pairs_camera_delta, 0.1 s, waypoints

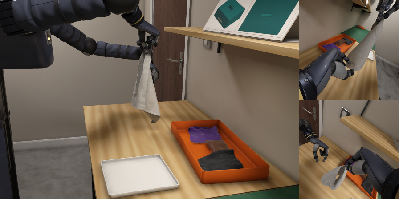R -8 -200 1190, -3 87 49, 90 -19 40, 0, tips 12 43 124, 18 52 126, 7 45 63, -10 43 56, -22 42 51. L -31 -86 1374, -47 74 -48, -82 -17 54, 10, tips 15 -29 124, 15 -64 126, 7 -44 74, -10 -40 66, -21 -39 59. Base. Camera 520, 2 -96 -28

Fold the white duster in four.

R: position x=+0 y=+0 z=+0 rotation rx=+0.1 ry=-0.6 rz=-0.1 thumb thumb_x=+5 thumb_y=+21 thumb_z=-9 index index_x=+3 index_y=-22 index_z=-10 middle middle_x=+0 middle_y=+0 middle_z=+0 ring ring_x=+0 ring_y=+0 ring_z=+0 little little_x=+1 little_y=-1 little_z=+1 | L: position x=+0 y=+0 z=-1 grip=-1 thumb thumb_x=+0 thumb_y=+0 thumb_z=+0 index index_x=+0 index_y=+0 index_z=+0 middle middle_x=+0 middle_y=+0 middle_z=+0 ring ring_x=+0 ring_y=+0 ring_z=-1 little little_x=+0 little_y=+0 little_z=+0 | base forward=+0 left=+0 turn_left=+0.1
